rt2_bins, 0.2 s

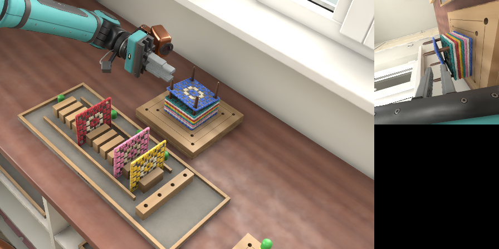R 706 -208 914, -1 -99 -13, 3 13 -99, 16. Camera -34 -667 1593, 64 33 -70, 55 -83 11

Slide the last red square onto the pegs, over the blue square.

0 128 130 140 145 127 128 217
